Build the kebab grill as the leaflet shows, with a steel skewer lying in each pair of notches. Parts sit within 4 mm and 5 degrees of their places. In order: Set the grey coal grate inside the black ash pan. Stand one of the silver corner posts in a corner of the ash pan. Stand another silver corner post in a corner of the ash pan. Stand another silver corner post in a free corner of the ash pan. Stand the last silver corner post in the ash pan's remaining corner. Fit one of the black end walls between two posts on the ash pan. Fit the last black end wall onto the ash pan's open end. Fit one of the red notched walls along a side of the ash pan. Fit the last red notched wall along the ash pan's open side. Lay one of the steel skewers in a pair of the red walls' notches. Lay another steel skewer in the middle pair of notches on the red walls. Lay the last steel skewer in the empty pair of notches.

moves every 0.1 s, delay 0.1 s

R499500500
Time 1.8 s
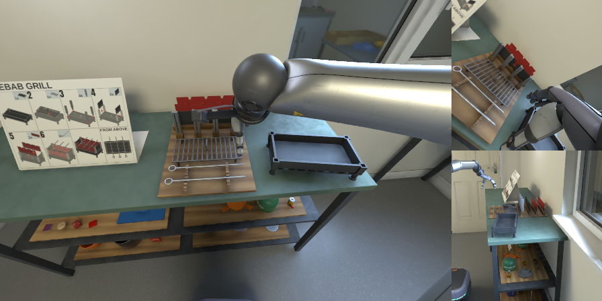C546 R508568329500600500500500600081t513490603i518589604m503590605r489590602e574522268 E501546

E490501
E467504
E442508
R499499499 E430509
E439508
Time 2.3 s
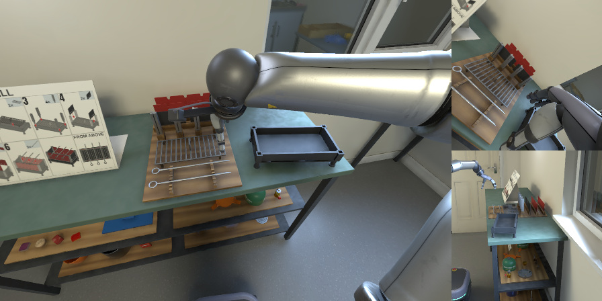C547 R492568330500600500485500599081t513490603i518589604m503590605r489590602e567522279 E492547

hold
hold
hold
hold
hold
hold
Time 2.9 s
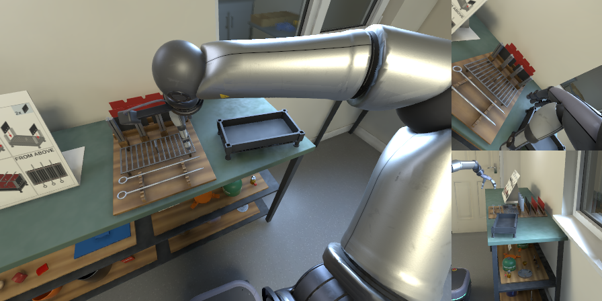C548 R475567327500600500468500595081t513490603i518589604m503590605r489590602e558521290 E482548

hold
R499498499
R499493499e500493500
R499485499e500485500
R499476499e500477500
R499469499e500473499
R499468500e500472499
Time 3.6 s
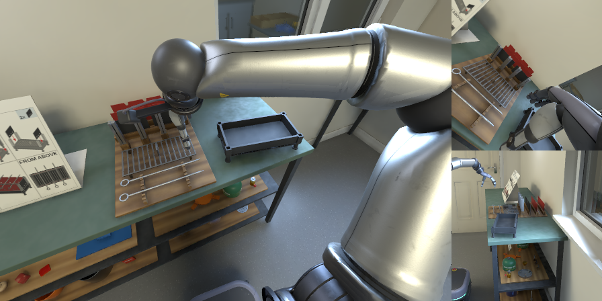C548 R475567327500600500468500595081t513490603i518589604m503590605r489590602e558522290 E482548

R499468500e500472499
R499471500e500473500
R499473499e500473500
R499473499e500473500
R499473499e500473500
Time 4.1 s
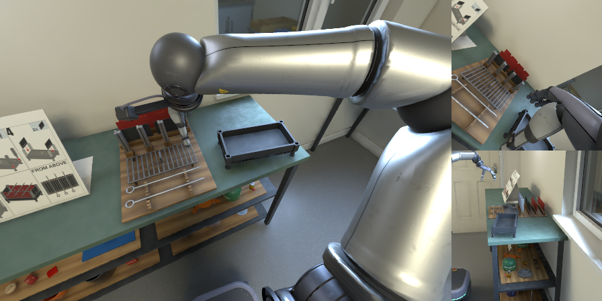C548 R475565327500600500468500595081t513490603i518589604m503590605r489590602e558522290 E482548

R499473499e500473500
R499477499e500474501
R499484499e500478502
hold
hold
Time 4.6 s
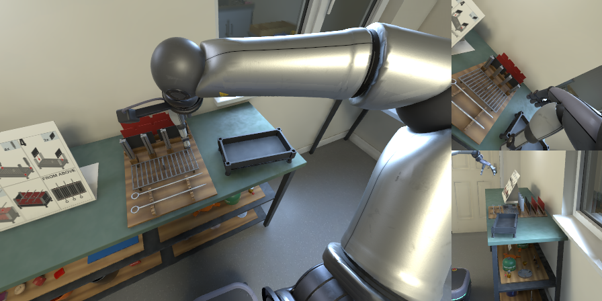C548 R475567327500600500468500595081t513490603i518589604m503590605r489590602e558522290 E482548

hold
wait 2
Rr500499500
Ri501500500m501500500r500483501
Ri502500500r501456489
Rm502500500r502447464
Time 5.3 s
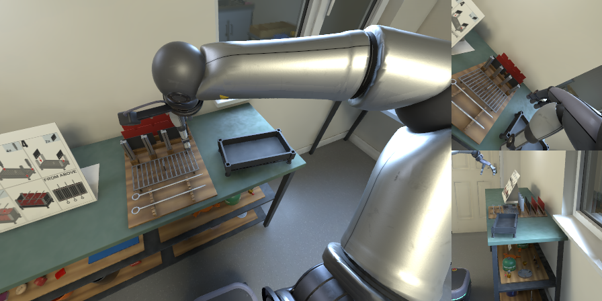C548 R475567327500600500468500595081t513490603i518589604m504590605r490579603e558521290 E482548

Rr502465455
Rr501488466
hold
Rr500500495
R499499500
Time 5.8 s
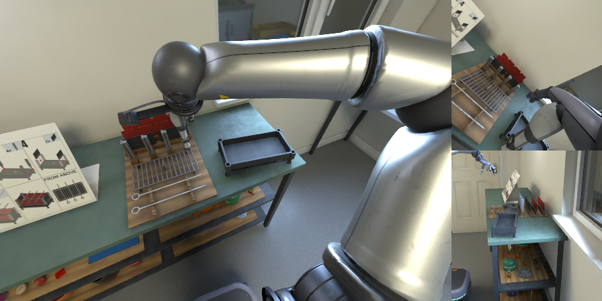C548 R475567327500600500468500595081t513489603i520589604m505590605r491534557e558521290 E482548

R497500502
R493502508502499502500
R486505518504497503500e491501505
R478508529506495505500e486502507
R471511540508492506500e480503510
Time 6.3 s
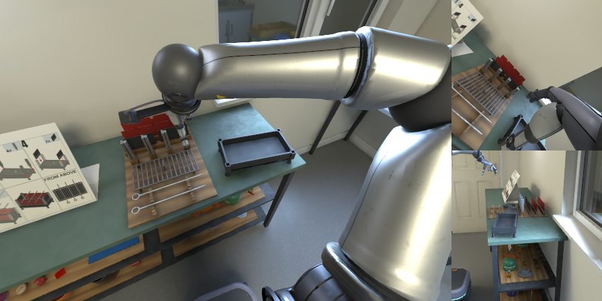C548 R473568330498600502466497594081t513489603i520589604m505590605r491534555e557522291 E482548

R465515549511489507500e475505514
R461519556515486508500e471507516
R459524559518482507500e467510518
R458529558520478505500e463514519
R458534553521473502500e460517519
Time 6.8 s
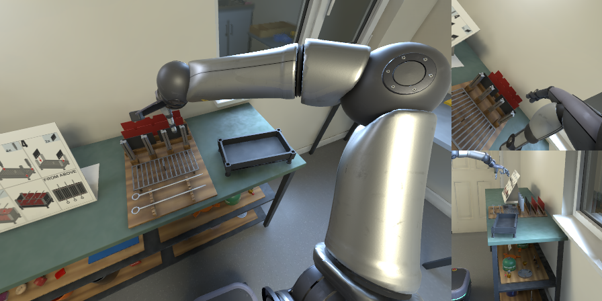C548 R458575352486597518451477584081t513489603i520589604m505590605r491534555e546524296 E482548

R459539545522468499500e458520518
R461544534522463495500e457523517
R464549521520459492500
R468554507518456489500
R474556495515455486500e462531512
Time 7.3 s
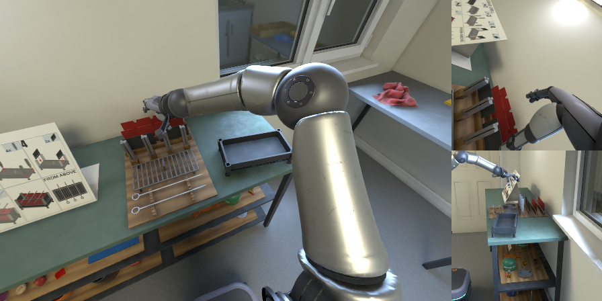C548 R441593368476590536418461543081t513489603i520589604m505590605r491534555e529532303 E482548

R482557485511456484500
R490555479508458483500
R496551475505461483500
R501544474503466484500
R504537476501471486500
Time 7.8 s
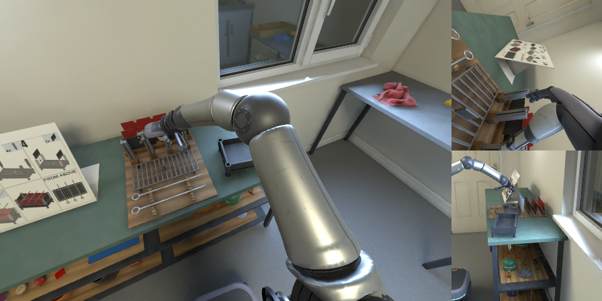C548 R435615362474591534404479482081t513489603i520589604m505590605r491534555e514544307 E482548

R505527481500478488500
R505518487500485491500
R503509492500492495500
hold
hold
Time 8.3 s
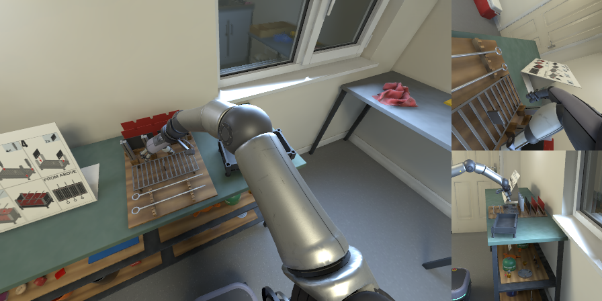C548 R437625356479594528410493458081t513489603i520589604m505590605r491534555e509550307 E482548

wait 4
R500498498
hold
hold
hold
R499498501t500501501i500497501m500498500
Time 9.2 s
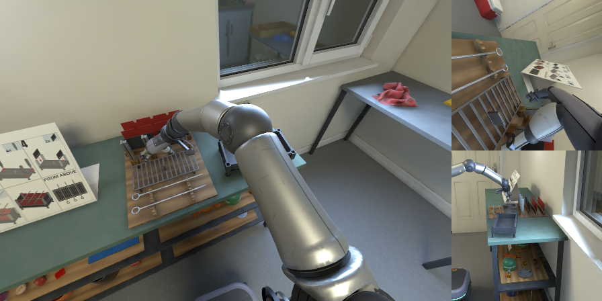C548 R437625356479594528410493457081t513489603i520589604m505590605r491534555e509549307 E482548

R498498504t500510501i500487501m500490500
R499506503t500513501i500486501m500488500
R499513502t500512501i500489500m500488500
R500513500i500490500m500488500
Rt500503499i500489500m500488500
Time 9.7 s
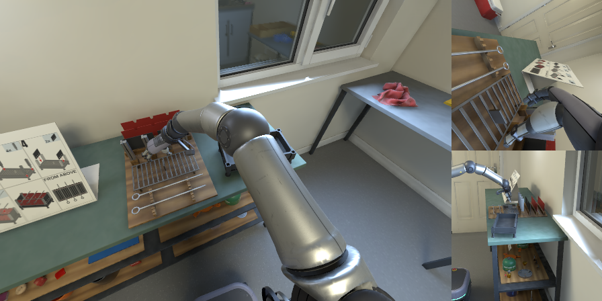C548 R437627357479594528410493457060t513503607i520574606m505576605r491534555e508552307 E482548

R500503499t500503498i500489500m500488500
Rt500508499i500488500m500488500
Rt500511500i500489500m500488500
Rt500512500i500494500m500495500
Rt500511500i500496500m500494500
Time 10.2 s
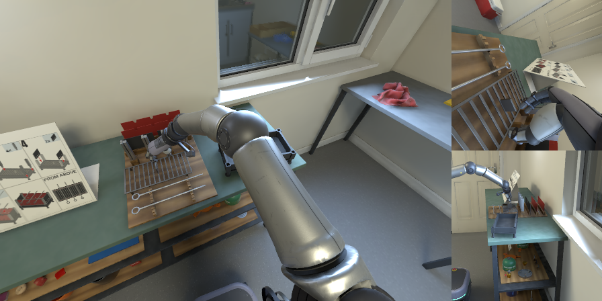C548 R437629357479594528410493457032t513512605i520556606m505558606r491534555e508553308 E482548

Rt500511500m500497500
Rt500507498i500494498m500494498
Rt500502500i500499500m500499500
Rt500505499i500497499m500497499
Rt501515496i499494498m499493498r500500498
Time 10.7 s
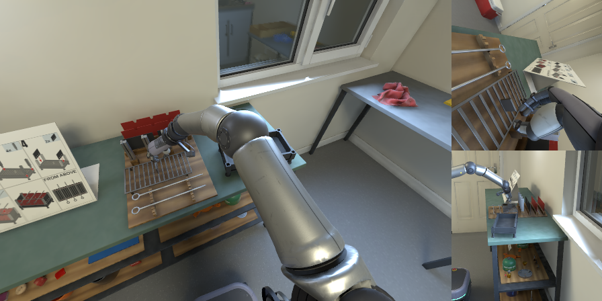C548 R437629357479594528410493457016t513524604i520552605m505553605r491534555e508553308 E482548

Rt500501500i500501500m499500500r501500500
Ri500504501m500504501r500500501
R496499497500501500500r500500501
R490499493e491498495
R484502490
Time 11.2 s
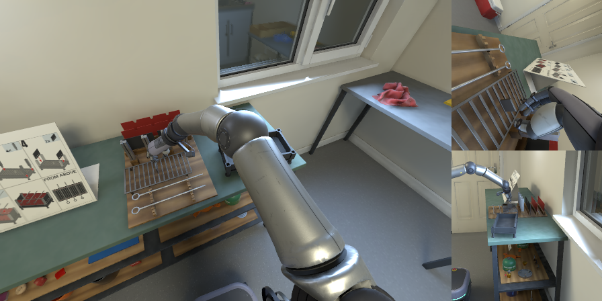C548 R436629357479594528410493458015t513526604i519553605m505554605r492534555e508553308 E482548

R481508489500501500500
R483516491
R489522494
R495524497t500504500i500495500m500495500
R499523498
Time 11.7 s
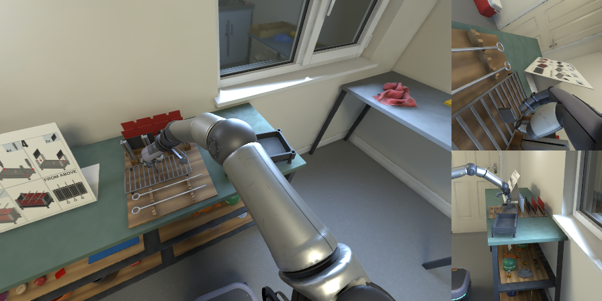C548 R431634354480594528409493459016t513525604i519553605m505554605r492534555e503557306 E482548

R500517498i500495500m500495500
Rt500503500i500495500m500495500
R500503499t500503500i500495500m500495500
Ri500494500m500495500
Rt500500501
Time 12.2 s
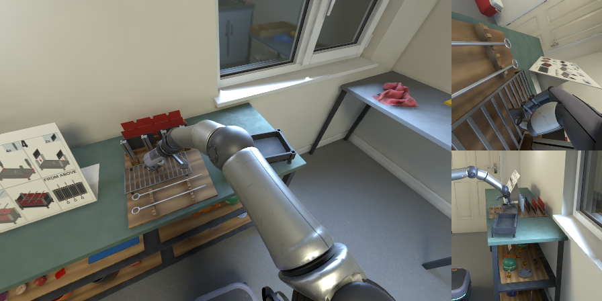C548 R430640354479594528409492459003t513530604i520546606m505546605r492534555e503561307 E482548

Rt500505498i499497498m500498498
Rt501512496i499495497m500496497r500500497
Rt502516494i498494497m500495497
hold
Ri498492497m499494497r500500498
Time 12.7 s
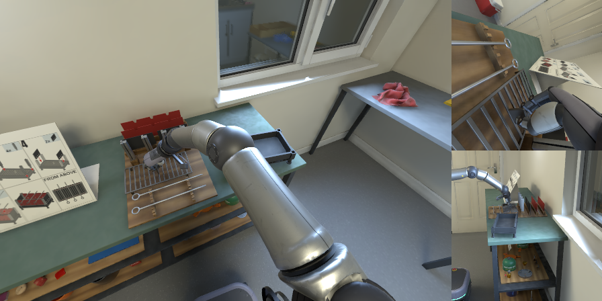C548 R430640354479594528409492459000t513532604i519545606m506545605r492534553e503562307 E482548

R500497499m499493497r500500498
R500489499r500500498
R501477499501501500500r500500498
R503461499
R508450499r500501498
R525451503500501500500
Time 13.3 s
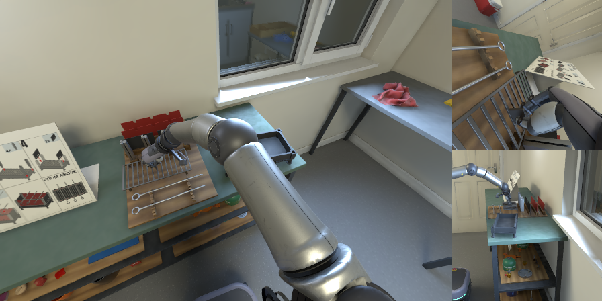C548 R431632354480593529409493460000t513531604i520544605m506544605r492534550e504557306 E482548

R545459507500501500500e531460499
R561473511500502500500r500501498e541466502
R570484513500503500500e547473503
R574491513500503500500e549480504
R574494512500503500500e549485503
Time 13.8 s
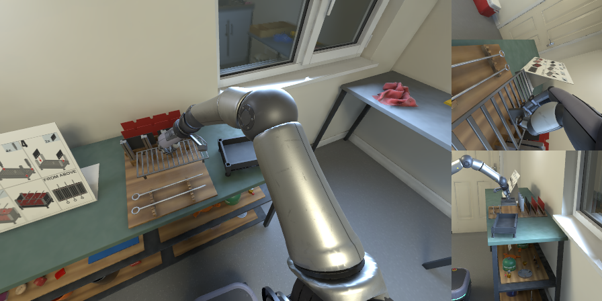C548 R451619358480593530408493462000t513531604i520544605m506544605r492536547e516541306 E482548

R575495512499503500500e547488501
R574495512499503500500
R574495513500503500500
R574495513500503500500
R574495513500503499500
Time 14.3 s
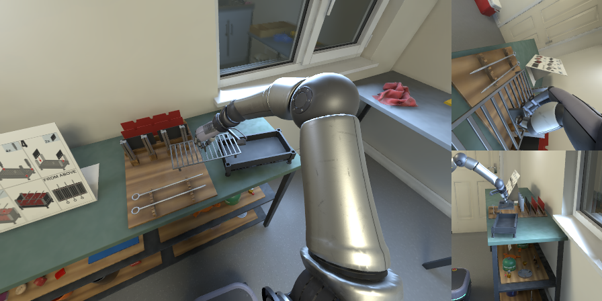C548 R482618365481593531406492466000t513531604i520544605m506544605r492536547e536536307 E482548

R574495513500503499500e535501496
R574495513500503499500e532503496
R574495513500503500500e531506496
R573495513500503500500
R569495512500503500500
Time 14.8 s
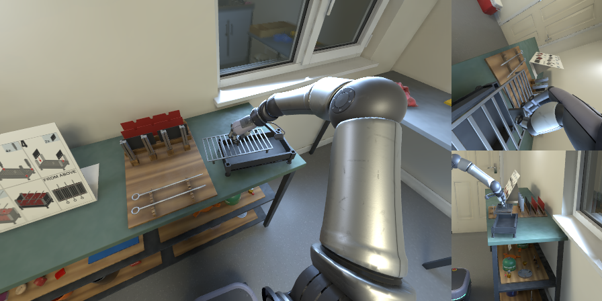C548 R513616371482593531405492470000t513531604i520544605m506544605r492536547e552537305 E482548

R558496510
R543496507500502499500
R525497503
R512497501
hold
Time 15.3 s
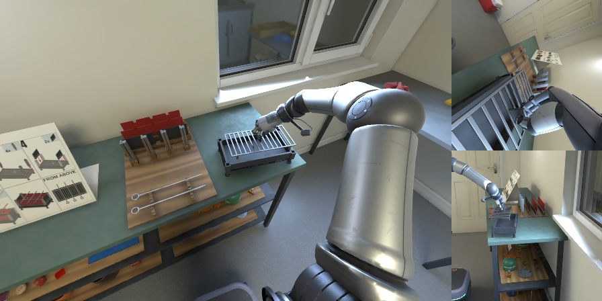C548 R532615375484594531404492473000t513531604i520544605m506544605r492536547e560541305 E482548

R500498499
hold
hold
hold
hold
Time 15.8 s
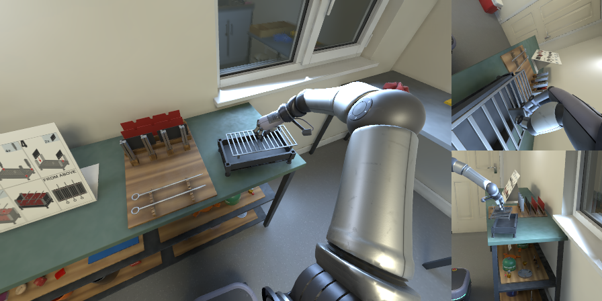C548 R533615375484594531404492473000t513531604i520544605m506544605r492536547e561541305 E482548

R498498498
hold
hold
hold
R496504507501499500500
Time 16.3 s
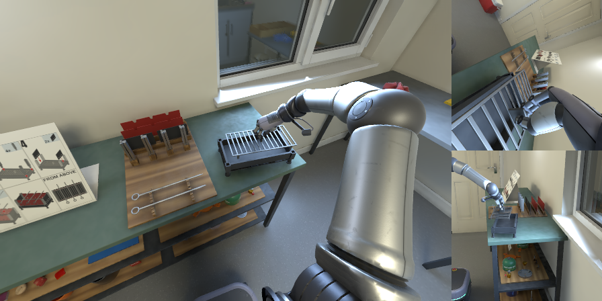C548 R533615375484594531404492473000t513531604i520544605m506544605r492536547e561541305 E482548

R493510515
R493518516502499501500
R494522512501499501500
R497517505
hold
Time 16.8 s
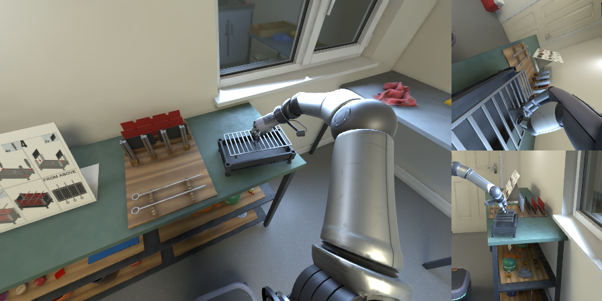C548 R531621380482593532404492471000t513531604i520544605m506544605r492536547e558548308 E482548

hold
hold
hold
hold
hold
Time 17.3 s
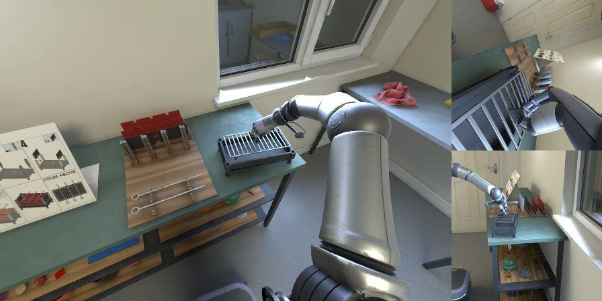C548 R531623380482593532405492471000t513531604i520544605m506544605r492536547e558550310 E482548

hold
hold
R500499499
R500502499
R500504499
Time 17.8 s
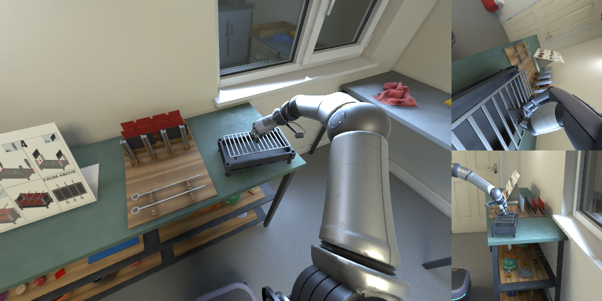C548 R531623380482593532405492471000t513531604i520544605m506544605r492536547e558550310 E482548

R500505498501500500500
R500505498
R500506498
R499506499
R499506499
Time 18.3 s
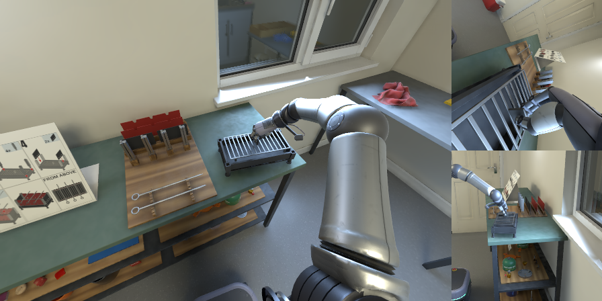C548 R531626380482593533405492471000t513531604i520544605m506544605r492536547e558552310 E482548

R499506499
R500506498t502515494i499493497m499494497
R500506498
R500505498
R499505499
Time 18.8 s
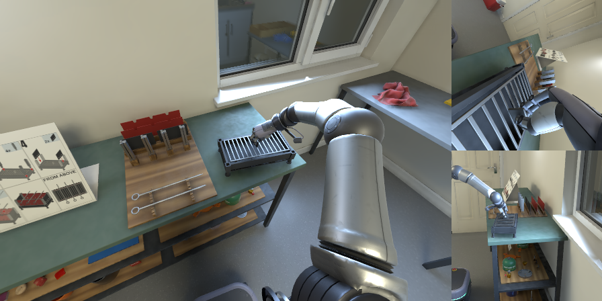C548 R531629380482593533405492471000t513532604i521544605m505544605r492536547e558554311 E482548

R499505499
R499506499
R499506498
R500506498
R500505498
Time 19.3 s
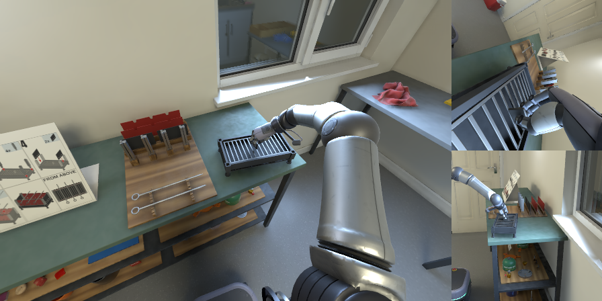C548 R531632380482593533405492471000t513532604i521544605m505544605r492536547e558556311 E482548

R500503499
R499501499
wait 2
R499499498t501512496i498494498m500495498
Rt500505498i499498499m500498499
Rt500499500i500501500m500501500
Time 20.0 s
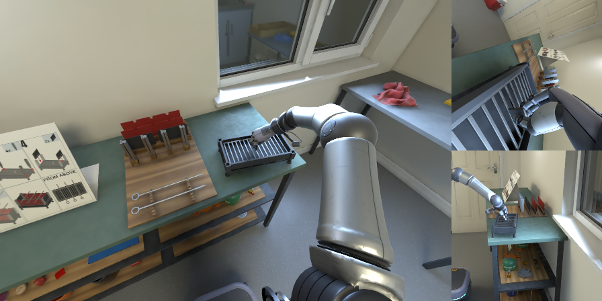C548 R531634380482593533405492471000t513531604i521544606m506545605r492536547e558557312 E482548

R500499499t500498500i500502500m500502500
Rt500497500i500503500m500503500
Rt500498500
Rt500499500i500502500m500502500
Rt500501500i500503500m500503500r500499504
R499498499t500499500i500504500m500504500r500498505
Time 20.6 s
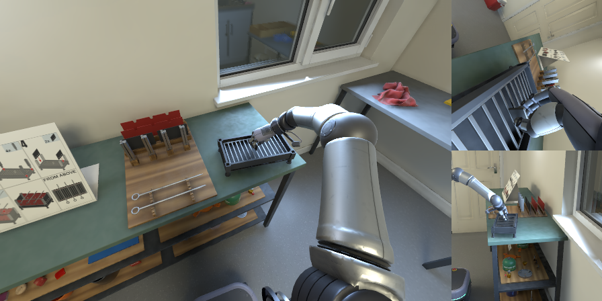C548 R531634381482593533405492471007t513528604i521548605m506548605r492536547e558557312 E482548

R499485499i499504500r500498506
R498469499t499497500i499504500m500503500r500499505e498480495
R492457498497507499500t499490500i499510500m500510500e494466491
R485453497493515498500
R477461497489524497500t500493500i500506500r500500501
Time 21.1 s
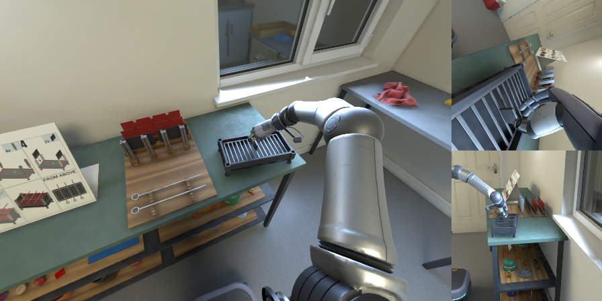C548 R530626381483593533404492473017t513525604i520555605m506554605r492533554e557552310 E482548

R472472498487530498500
R470481499485533499500
R469485499485534500500
R469486499485534502500
R469486498485534503500
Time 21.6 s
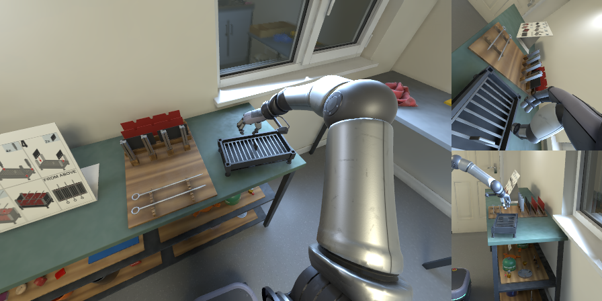C548 R520615380496598519401493514030t512518604i520561605m506561605r492533555e549538306 E482548

R470486498485534505500
R470487498486534506500
R470487498487534508500e468486491
R471487498487534509500
R471487498488534510500
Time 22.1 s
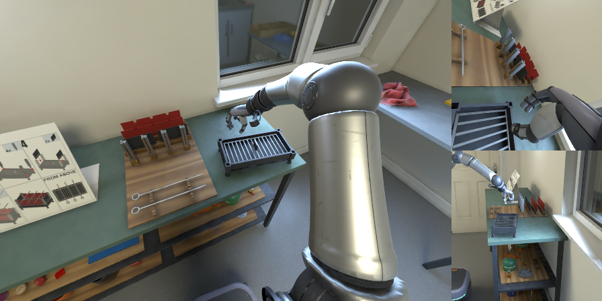C548 R508610379494600500420495560030t512518604i520561605m506561605r492533555e537530303 E482548

R472488498490533511500
R476490498492528510500
R482492498495522508500
R489494498497514505500
hold
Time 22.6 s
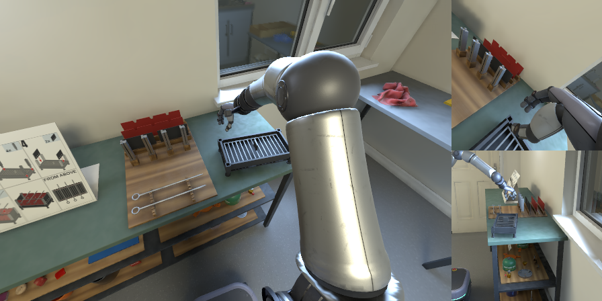C548 R497606378478597492453497588030t512518604i520561605m506561605r492533555e527526299 E482548

hold
hold
R499499499
hold
B502502500
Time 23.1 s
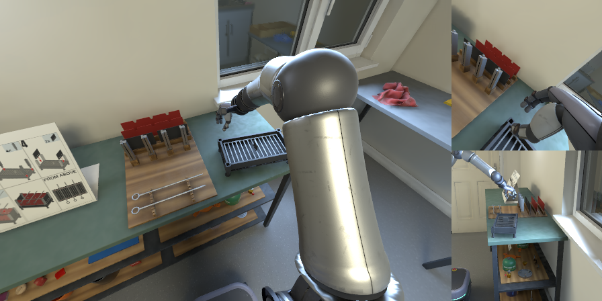C548 R496605378476597492459497591030t512518604i520561605m506561605r492533555e526526298 E482548

B507510499
R498499499500500500500 B514522498
R495500500 B522534496
B528543495
B531548495
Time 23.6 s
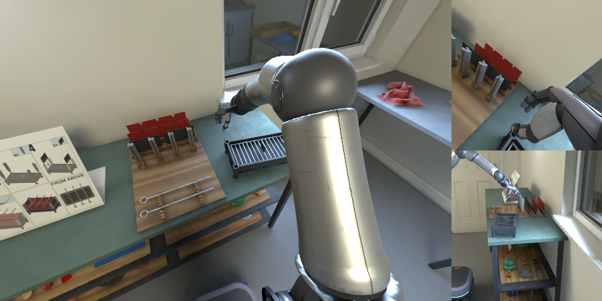C548 R495605378475597492459497591030t512518604i520561605m506561605r492533555e527526298 E482548

B532549496
B530546496
B527540496
B521532496
B514521497
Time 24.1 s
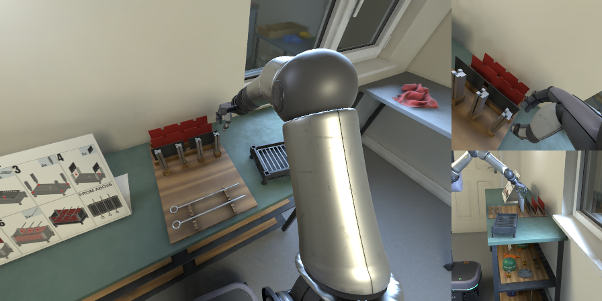C548 R496605378476597492459497591030t512518604i520561605m506561605r492533555e529526297 E482548

B506509499
hold
hold
hold
hold
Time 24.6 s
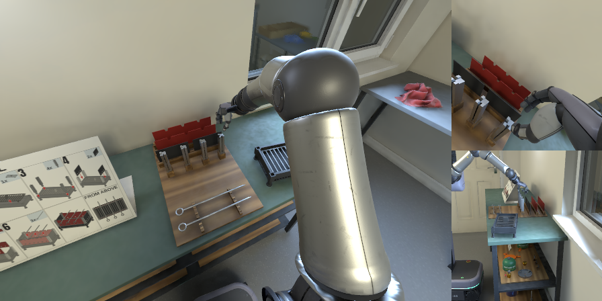C548 R496605378475597492459497591030t512518604i520561605m506561605r492533555e525525298 E482548

hold
hold
hold
R499506499
R498514499
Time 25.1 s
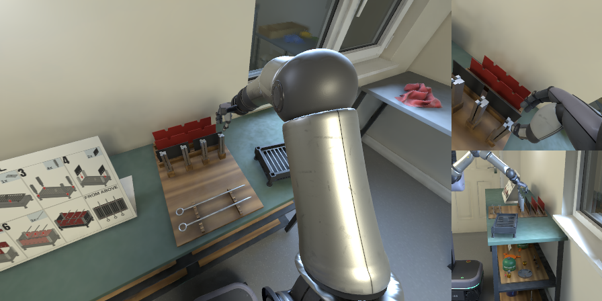C548 R496605378476597492459497591030t512518604i520561605m506561605r492533555e526526298 E482548

R498522499
R499527499
R499528499
R499528498t500504500i500495500m500495500
R499525498t500505500
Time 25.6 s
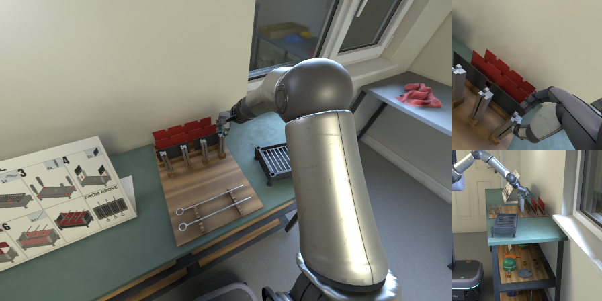C548 R495615378476597492459497591030t512518604i520561605m506561605r492533555e528530302 E482548

R500521498i500494500m500495500
R499513499t500504500i500494500m500494500
Rt500503500i500494500m500495500
R499501499t500503501i500494500m500494500
Rt500502499i500498499m500498499
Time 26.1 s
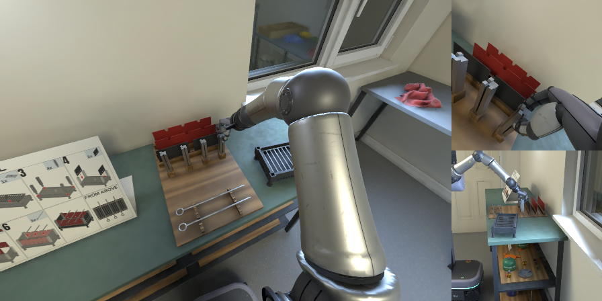C548 R495622378475597492459497591017t513523604i520552606m506553606r492533555e531534305 E482548

Rt501509497i499496498m499497498r500501499
Rt502516495i499494497m499495497r500500497
Rt502516495m499494497
Ri499492498m500493498r500500498
Rt501515496r500500498
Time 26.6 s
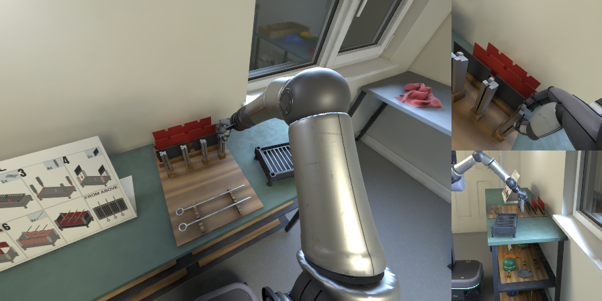C548 R495622378476597492459497591015t513524604i520552605m505552605r492534553e531534305 E482548

Rr500500498
R499495499m500493497r500500498
R499488499
R499479499499500500500r500500498
R499470499
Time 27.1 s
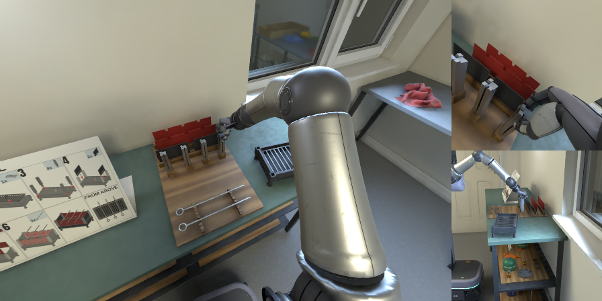C548 R495620378476597492459497591015t512524604i520551606m506552605r492534550e531533304 E482548

R504465496499496500500e492484487
R514463492500488500500r500501499e504484487
R527466487500479500500
R539473482500471500500
R546479479500466500500
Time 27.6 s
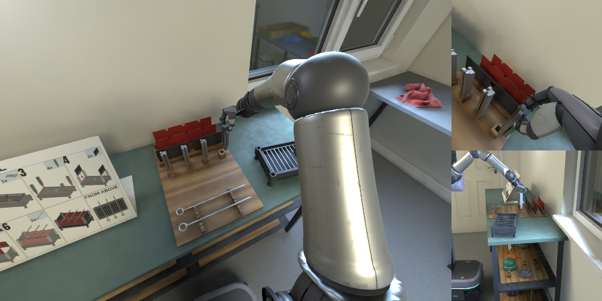C548 R501607375477597488446498584015t512524604i520551606m506552605r492535548e531527300 E482548

R548483477500463500500t502515495r500501499
R549485477500462500500
R549485476500462500500
R549485476500462500500e526512505
R550485476500462500500
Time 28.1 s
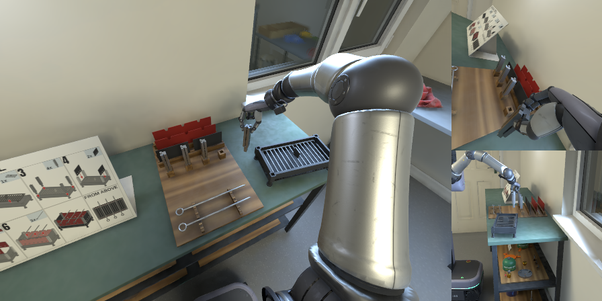C548 R521600367486597478411497545015t513524604i520551606m506552605r492536547e546528300 E482548

R549485476499462500500
R548486476499462500500
R543487478499466500500
R535489482500473500500
R523492487500481500500
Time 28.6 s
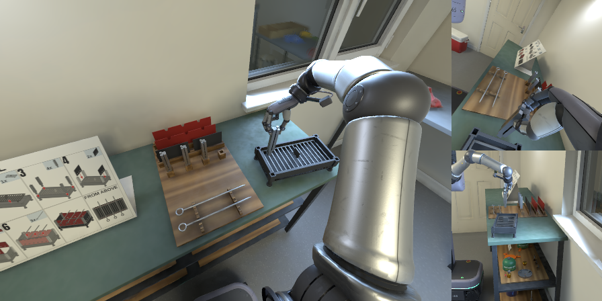C548 R541595357498596474400497496015t513524604i520551606m506552605r492536547e554534302 E482548

R512495492
hold
hold
R499499499
hold
